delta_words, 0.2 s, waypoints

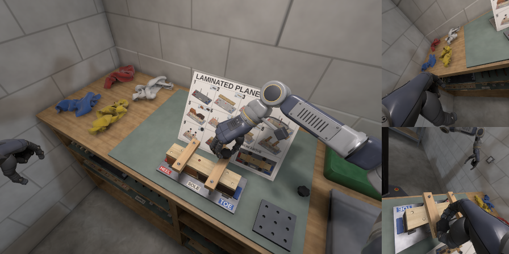R 117 493 357, 0 100 0, -98 0 -20, 28, tips 16 24 124, 24 67 125, 6 68 125, -10 43 56, -22 42 51. L -458 459 278, 0 100 0, 0 0 -100, 44, tips 15 -6 124, 15 -87 125, 6 -44 74, -10 -40 66, -21 -39 59. Base. Head 0 46. Camera 641, 0 72 69, 100 0 0

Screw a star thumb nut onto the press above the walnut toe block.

R down 1 away 1 cw 14 close 15t502521494i499489497m500490496r500500500l501500500 L right 0i500500500m500500500r500500500l500500500 B500500500
